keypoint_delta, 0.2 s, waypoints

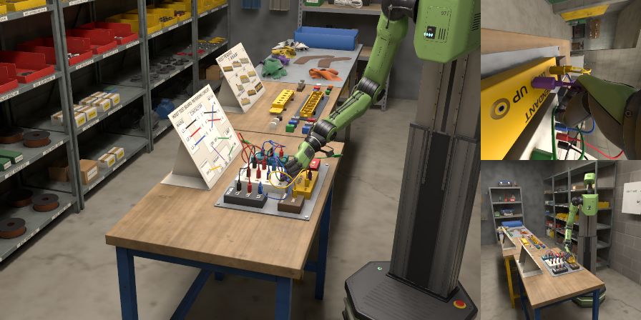R 163 821 1765, -76 65 5, -9 -3 -100, 0, tips 14 38 124, 16 59 126, 7 45 63, -10 43 55. Base. Camera 1676, 0 40 92, 100 -1 0

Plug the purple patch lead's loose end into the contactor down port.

R501505503501500503501501503t505530485i507466483m500500500r500500500 B500500500
